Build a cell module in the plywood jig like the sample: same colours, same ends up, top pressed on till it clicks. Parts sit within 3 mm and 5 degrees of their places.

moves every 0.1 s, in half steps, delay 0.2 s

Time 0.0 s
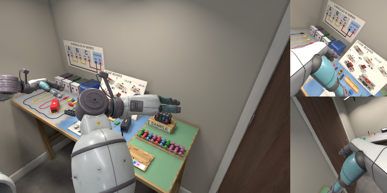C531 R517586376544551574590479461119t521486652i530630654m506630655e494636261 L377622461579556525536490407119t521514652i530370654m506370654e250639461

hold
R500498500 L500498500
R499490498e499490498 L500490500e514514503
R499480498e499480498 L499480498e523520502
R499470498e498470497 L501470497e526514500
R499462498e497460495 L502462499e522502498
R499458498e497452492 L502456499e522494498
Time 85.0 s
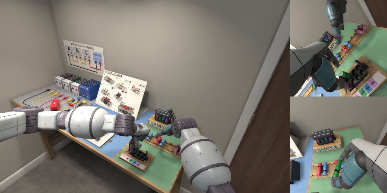C531 R531665420436571529569538562039t521518653i521598654m508556579e564627273 L498668409484597519433504425028t522477653i522411655m509447589e374622393

R470484493489524528500 L482446521503502482500t500497500
R470484493489524528500 L477450527507502477500m500500501
R469484492489522528500 L473452529507502474500
R471482492489522528500 L475452528507504474500
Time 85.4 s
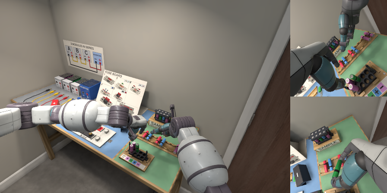C531 R524661419428558537569558544039t521518653i521598654m508556579e562631273 L496655414496597522434514426026t522474653i522410655m508446592e365618394

R471482492489524528500e493510497 L476450530507504474500e432482494
R470484491491524530500e493512497 L477454527505504475500
R470484491491524530500 L481454526505502475500
R470484491489524528500 L490458518507502477500
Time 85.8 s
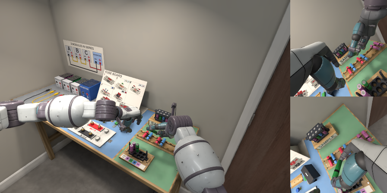C531 R518657418424546546562574528039t521518653i521598654m508556579e560633272 L491645420514595527436530429025t522474653i522410655m508446593e351615393

R472482494490522525500 L513462506508502479500
R475486495491518523500 L532474491505502482500
R482492495495514518500 L543490482
R491494496496508512500 L540498481
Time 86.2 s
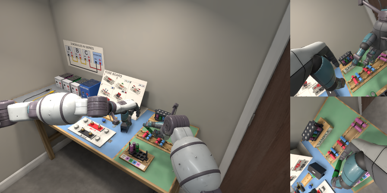C531 R512653416425536556550585513039t521518653i521598654m508556579e558637272 L493637421528591531440542432025t522474653i522410655m508446593e347616392

R494496499499504506500 L531500485502500499500e529506505
R497498499499500503500 L520502490
R497500499 L508500495
hold
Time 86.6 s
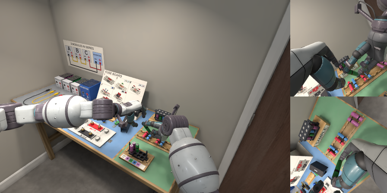C531 R511652416426532559546588510039t521518653i521598654m508556579e557638271 L500637418530590531441543432025t522474653i522410655m508446593e353618392

hold
hold
L513512499t500499500i500502500
L524524497499502498500t499496500i500505500
L528534499
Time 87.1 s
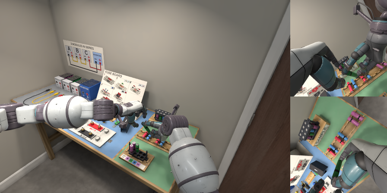C531 R511652416425532558546588510039t521518653i521598654m508556579e557638271 L500637418530590531441543432025t522474653i522410655m508446593e355619392

L522530500i501505500
L512518500t500497500i500505500
Lt500497500i500505500
L498500501t500497500i500505500
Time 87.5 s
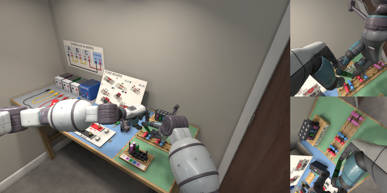C531 R511652416425532558546588510039t521518653i521598654m508556579e557638271 L506643418531590530440543432019t521470653i523416655m508446593e358623391

Lt500497500i500505500
Lt500497500i500505500
Lt500496500i500505500
Lt500496500i501505500
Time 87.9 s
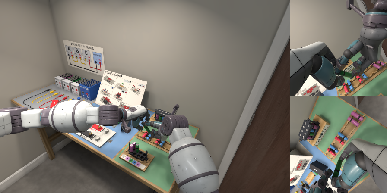C531 R511652416425532558546588510039t521518653i521598654m508556579e557638271 L506643418531590531441543432013t521467653i523421655m508446593e358623391

Lt500496500i501505500
Lt500496500i501505500
Lt500496500i500500499
Lt500498500i500504499
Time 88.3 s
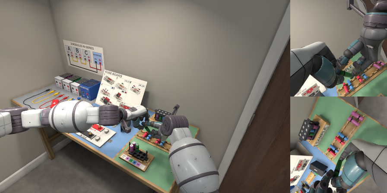C531 R511652416425532558546588510039t521518653i521598654m508556579e557638271 L506643418531590531440543432007t521463653i524426655m508446593e358623391

Lt501494498i501508497m500500497
Lt501490497i502513496m500501496
hold
Rt501509499i501491499 Lt501489497i502512496m500500496
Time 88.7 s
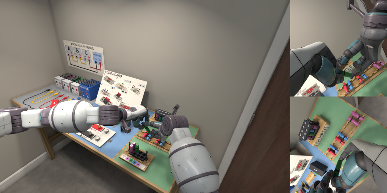C531 R511652416425532558546588510039t521518653i521598654m508556579e557638271 L506643418531590531440543432005t521461653i524427655m508446592e358623391

Rt500503500i500497500 Lm501500496
R499502498t500499500i500501500 L499502498m501500496
L498502497m500500496
R499502498t500499500i500501500
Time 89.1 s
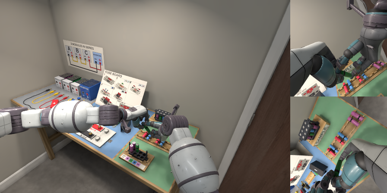C531 R511652416425532558546588510040t521518653i521599655m508556579e557638271 L506643418531590531441543432004t521461653i524428655m509446586e358623391

R499500498t500499500 L498500497m500500496
R499502498t500497500i500503500
R496502498t500493500i500506500m500499504 L499502498m500499497
R500500496t500491500i500509500m500500507 L499500498
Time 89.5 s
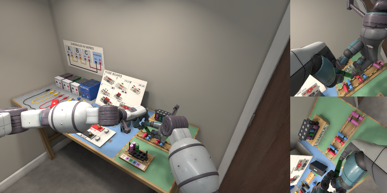C531 R510652415425532558546588510042t521516653i521600655m508556579e557638271 L505643417531590531440543432004t521461653i524428655m509446582e358623391

R513494487t500492500m500500507 L499500498
R529488479m500500508 L498500501m500499498
R547484470501496494500m500500507 L493504504
R558484468504492488500m500499506 L487506509498500501500
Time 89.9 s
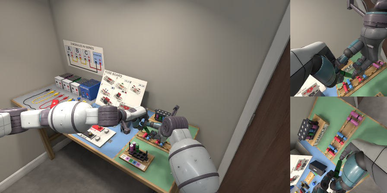C531 R512652414425532558546588510055t521507653i521609655m508555586e559638268 L505644417531590531440543432004t521461653i524428655m509445580e357623391

R542496487507484481500e525474484 L480510510500502504500
R519510511510478475500 L478510507503506508500
R504520528509474470500 L483510499503512512500
R503520531509474470500 L487508491502516515500e490470514
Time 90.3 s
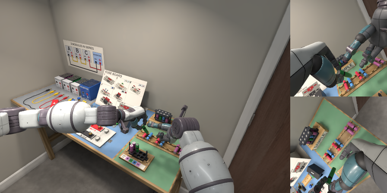C531 R521650409425536555552584515056t521506653i521610655m508554592e563634264 L503645418530591530440542433005t521461653i524428655m509444578e355622390

R504518528509476470500 L494504483504518517500e497468514
R505520526511476472500 L495506477505518518500e501470513
R505518526512476471500 L497504476503518519500
R503522527511476469500 L495506477503518519500
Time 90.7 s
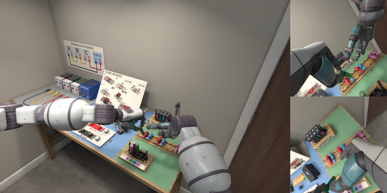C531 R521655414424549543563571531056t521506653i521610655m508554592e563632270 L500647417524592530429538440005t521461653i524428655m509444578e352617392

R502520529511476469500 L494506480503518519500
R501518528509476470500 L493506478505518518500
R502520525511476472500 L493506478505518518500
R503518527512476471500 L495506477503518519500
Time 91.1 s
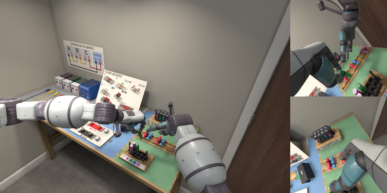C531 R522660420429563533569551551056t521506653i521610655m508554592e562629276 L498648412513594531416528453005t521461653i524428655m509444578e354611395

R503518527512476471500 L496506479503518519500
R502520525509476470500 L496506479503518519500
R500520526509476470500 L494508480505516518500
R500518526512476471500 L494504480504516517500
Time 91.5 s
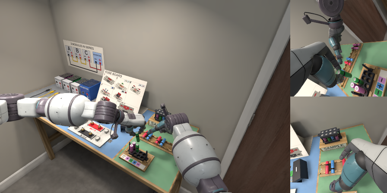C531 R523664425437573527568535565056t521506653i521610655m508554592e561628279 L497649408506594533409519463005t521461653i524428655m509444578e355608397

R502520525512476471500 L495508482502514515500
R501524523511476472500e496488517 L496508486501510513500
R501526523509478473500 L499512491501506509500
R501532521509482477500 L500516496
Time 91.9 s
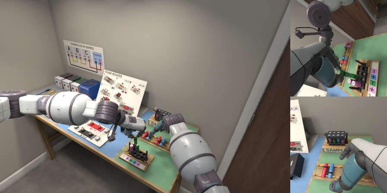C531 R524669431451584522559514580056t521506653i521610655m508554592e560626284 L495651403498593536403507475005t521461653i524428655m509444578e358605399

R500542512506488487500 L499516498
R500540504503496493500
R500520500
hold
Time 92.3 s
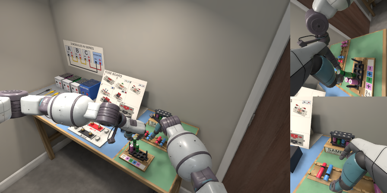C531 R524676434460589521550502586056t521506653i521610655m508554592e558626286 L495654402495593536403504477005t521461653i524428655m509444578e359606399

R500500500
hold
hold
hold
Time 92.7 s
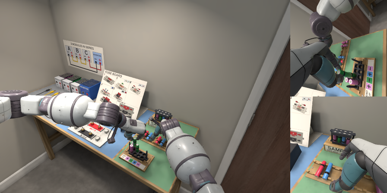C531 R524678434460589522551502586056t521506653i521610655m508554592e557627286 L495654402496593536403504477005t521461653i524428655m509444578e359605398

R490508506t500503500i500497500 L503516501500502500500
R480518513t501502500i501498500 L506534498503502501500
R468532520500498500500t501506500i501494500m500500498 L504552500e504520495
R466536524t500501500i500498500m500500501 L501556502e501520494
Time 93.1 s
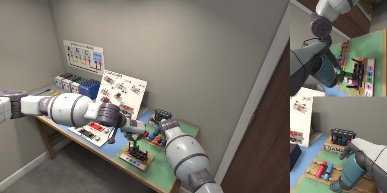C531 R523679435460589522551502586054t521507653i521608655m508554592e557627286 L495656402496593536403504477005t521461653i524428655m509444578e359606398

R472534520t500502500i500497500m500500501 L498552501
R481528512i500501500 L499540498
Ri500501500 L499522498
R497504499
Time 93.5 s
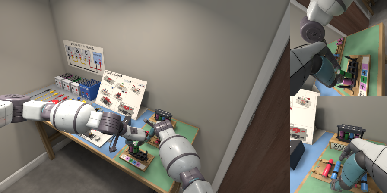C531 R517686439460589521550502587050t521510653i522605655m508554593e552631291 L496667403495593537403504477005t521461653i524428655m509444578e359610397

R502500499
hold
hold
hold
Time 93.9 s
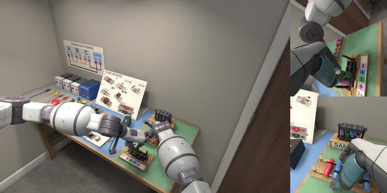C531 R517687439460589522550502587050t521510653i522606655m508554593e551632291 L496669402496593537403504478005t521461653i524428655m509444578e359612396

Rt500503500i500496500
Rt500504500i500495500 L502502499
Rt500505500i500495500 L502506499
Rt500504500i500495500 L500508500
Rt500504500i500495500 L500508500
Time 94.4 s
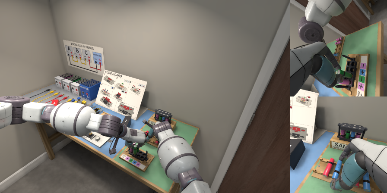C531 R517687439460589522550501587045t522513653i522602655m508554593e551632292 L496669402496593537403504478005t521461653i524428655m509444578e359612396

Rt500504500i500495500 L500506500
Rt500500499i500499500 L500504500
Rt500504500i500496500m500500498
Rt500509499i501491499m500499496
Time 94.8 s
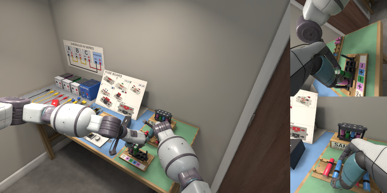C531 R517687439460589522550502587041t521515653i521598655m508554593e551632292 L496670402496593537403504478005t521461653i524428655m509444578e359613396

Rt500512499i501489499
Rt501511499m500500496 L500502500
Rt501513499i501488499m500500496 L500506500
Rm500500496 L500510500
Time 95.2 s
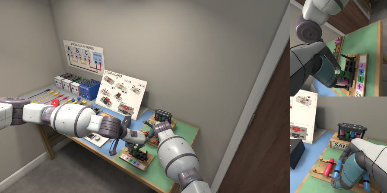C531 R517687439460589522550501587039t521516653i521597654m508553590e551632292 L496670402496593537403504478005t521461653i524428655m509444578e359613396

Rm500500496 L500510500
L500508500
Ri502487499m500500496
L499506498
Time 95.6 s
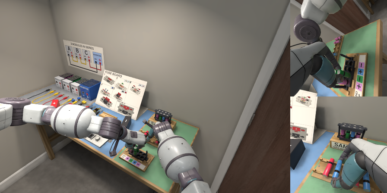C531 R517687439460589522550501587038t521517653i521597655m508554584e551632292 L496672403496593537403504478004t521461653i524428655m509444578e359614396

Rm500500497
Rm500501498
L500500500
Rm500502498
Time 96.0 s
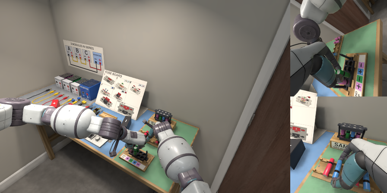C531 R517687439460589522550501587038t521517653i522597655m509554581e551632292 L496672403496593537403505478004t521461653i524428655m509444578e359614395

hold
hold
L500500500
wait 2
Lt503489497i502511497
hold
R503488498 Lt501495499i501505499
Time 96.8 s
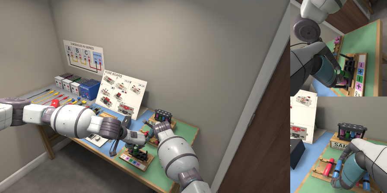C531 R517687439460589522550501587039t521517653i522597655m508556579e551632292 L496672403496593537403504478004t521461653i524428655m509444578e359614396

R510472494 Lt499500500i500500499
R519446485503498501500 Lt500501500
R524426475507494500500 Lt500501500i500499500
R517426470514486500500 Lt500501500
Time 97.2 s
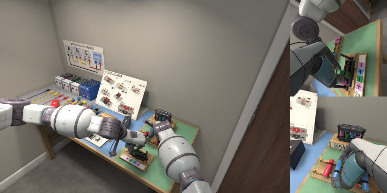C531 R518683438460589522550501587039t521517653i522597655m508556579e553630290 L496672403496593537403504478006t521462653i524426655m509444578e359614396

R503444467522480500500e539488449 Lt500501500i500499500
R490462469527474502500e534496445 Lt500506500i499495500m500500502
R486470471532472501500e529498446 Lt500510500i498489500m500501506
R486472471532472501500 L500488500t500512500i498487500m500501505
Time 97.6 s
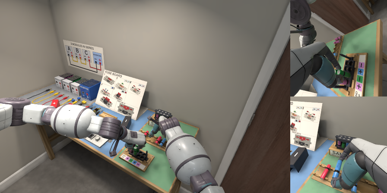C531 R520671433459587527543493590039t521517653i522597655m508556579e559627283 L496672403496593537403504478008t521463653i524425655m509444578e359614395

R486472471532472501500 L500474500t500507500m500501509
R484474472529472501500 L500456507496496500500t500502500i499495500m500500506
R486476474527474502500 L496442519487492499500m500500507
R488478477525476503500e524474478 L492440531482490497500i500499500m500501504
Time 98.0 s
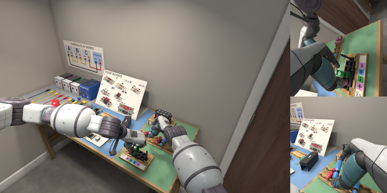C531 R517664427452579537522470593039t521517653i522597655m508556579e567625271 L496669402496593537403504477025t521474653i522412655m509446586e359612396

R490482480523480502500e504510476 L486454542479488497500m500500503
R488484481522480500500e477556472 L486468545476486496500m500500502
R487480480524478501500e450594470 L486470549472484497500
R487476475527476502500e435604473 L484466557469482496500
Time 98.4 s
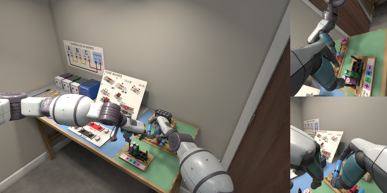C531 R514659423446572542508454589039t521517653i522597655m508556579e568626266 L494658409495597524405503470025t521474653i522411655m509446592e356606398

R487476473529474501500 L482462564466482495500
R487474473531472499500 L480462565466480495500
R487476475531472499500 L480464565465480497500
R486480478527474502500 L480466565463480495500
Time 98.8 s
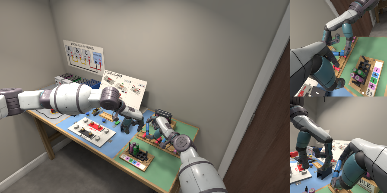C531 R511653417438564545493438578039t521517653i522597655m508556579e556644262 L490651419496600501409497458025t521473653i522411655m509446593e354601399

R489484483523480502500 L480464565465480494500e499482506
R491486487515484502500 L481464562466480495500
R495492492510490501500 L497464547467480497500
R498496497 L526464522469482496500
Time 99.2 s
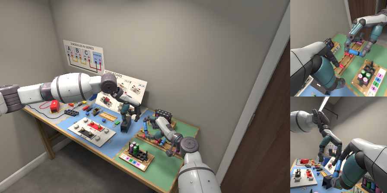C531 R509648413431555546482425563039t521517653i522597655m508556579e548652263 L487644431501597476416488448025t521473653i522411655m509446593e354598400

L553470490479488497500
L571478462490494499500
L566488451
L550494459
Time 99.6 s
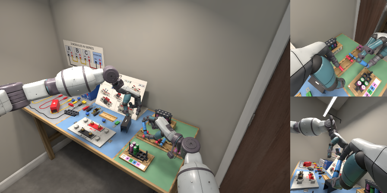C531 R508647412429554546480423560039t521517653i522597655m508556579e547652263 L493637433507591458421480442025t521473653i522411655m509446593e363598402

L527496476e517494504
hold
hold
hold
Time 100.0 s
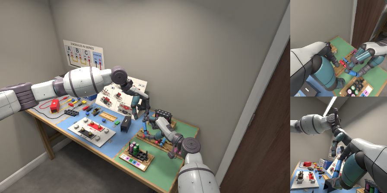C531 R508647412429554545480423560039t521517653i522597655m508556579e547652263 L502636426507590458421479442025t521473653i522411655m509446593e368598402

hold
L508504490t500497500i500504500
L513510482503500501500t500495500i500506500
L516516473
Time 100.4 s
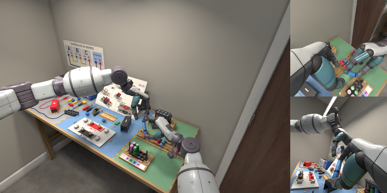C531 R508647412429554545480423561039t521517653i522597655m508556579e547652263 L502635426507591458421479442025t521473653i522411655m509446593e367598402

L516518473t500496500i501506500
L513520475t500497500i501506500
L506518484t500497500i501506500
L502512492t500496500i500506500
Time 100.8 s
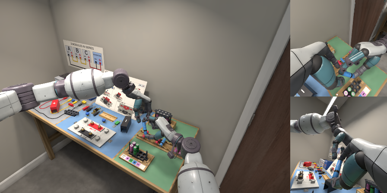C531 R508647412429554545480423561039t521517653i522597655m508556579e547652263 L505639421507591459421480442016t521468653i523418655m509446593e369600402

Lt500496500i500506500
Lt500496500i501506500
Lt500496500i501506500
Lt500496500i501506500
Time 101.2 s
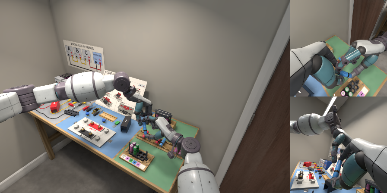C531 R508647412429554545480423561039t521517653i522597655m508556579e547652263 L506641419507591459421480442008t521464653i524425655m509446593e369601402

Lt500499500i500503499
Lt500495498i501507497m500500498
Lt501490497i502511496m500501496
Lt501488497i502512496
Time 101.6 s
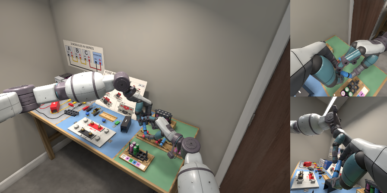C531 R508647412429554545480423561039t521517653i522597655m508556579e547652263 L506641419507591459421480442006t521463654i524428656m509446593e369601402

Li502512496m500500496
Lm500500496
Lm500500496
Rt501510499i500491499 Lm500500496
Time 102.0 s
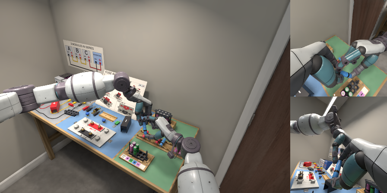C531 R508647412429554545480423560039t521517653i522597655m508556579e547652263 L506641419507591459421480442004t521461653i524428655m509446588e369601402

R500502500t500503500i500497500 L499500498
R499502498t500499500i500501500 Lm500500496
R499504498 L501502497
Rt500499500i500501500 L501500497
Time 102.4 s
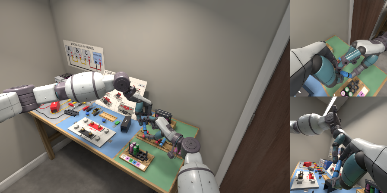C531 R508647412429554545480423560040t522516653i521597655m508556579e547652263 L506641419507591459421480442004t521461653i524428655m509446584e369601402

R499502498t500499500 L501502497m500499498
R499502498t500497500i500503500 L499502498
Rt500493500i500508500m500499504 L499502498
R501500497t500491500i500510500m500498508 L499500498m500498499
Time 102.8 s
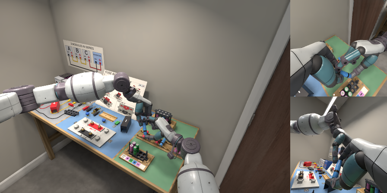C531 R508648412429554545480423561043t522514653i521599655m508556579e547653263 L506641419507591459421480442004t521461653i524428655m509446580e369601401

R511492491i500508500m500498509 L499500498
R527482483t500497500m500499509 L497502499
R548472474496504500500m500500506e535476473 L493506504
R560470471491508501500m500501504e546466464 L487510509501500502500
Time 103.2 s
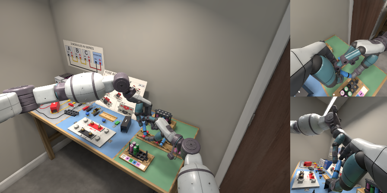C531 R509647411429554545480423561055t521506653i521609655m508554587e548652261 L505642418507591459421480442005t521461653i524428655m509444579e369601401

R555488486483514499500m500501502 L483514506507498503500
R538514504477520501500 L483516499512498504500
R527528516472524501500m500500501 L489516490516496506500
R525530520471526499500 L496512483520496509500
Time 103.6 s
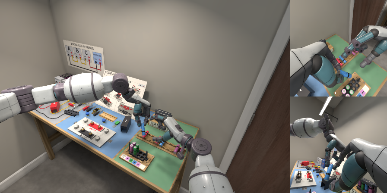C531 R520644407432558545485429568056t521506653i521610655m508554592e557645255 L503644419506592462422481440005t521461653i524428655m509444579e366601401

R527528520473526498500 L503506479525494510500
R530530517473526498500 L505506475525494510500
R527532516472526501500 L504508473525494510500
R526530519471526499500 L503508475525496510500
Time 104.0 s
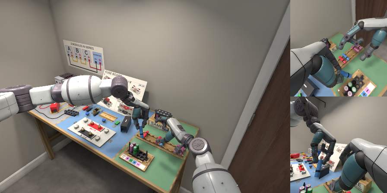C531 R525651411440567544499444583056t521506653i521610655m508554593e566634254 L502646417502597477426486435005t521461653i524428655m509444579e367600401

R526530519471526499500e545416521 L502508477525496510500
R526528519473526498500e535428525 L502510477525494510500e525492505
R528530518471526499500e517456527 L504510476526494512500
R526532519471526499500e501484531 L505508475526494512500
